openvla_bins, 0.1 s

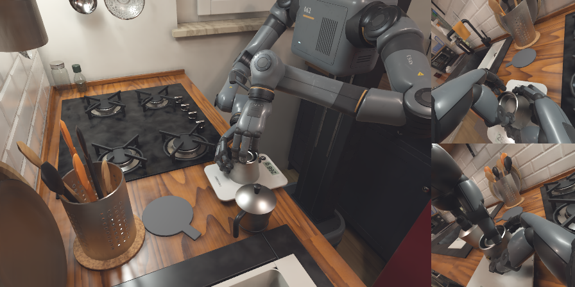R 75 53 772, 37 82 -44, -91 22 -35, 73, tips 17 2 124, 27 89 124, 6 92 125, -13 42 57. L 74 19 738, -3 81 59, 34 -55 77, 54, tips 17 -11 124, 27 -82 125, 6 -83 125, -13 -40 67. Camera 536, 2 -81 -58

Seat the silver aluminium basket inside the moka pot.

128 128 128 128 128 128 151 128 136 127 128 124 128 128 124 127 128 128 128 128 123 124 128 122 124 178 128 133 128 128 123 128 128 124 128 128 128 128
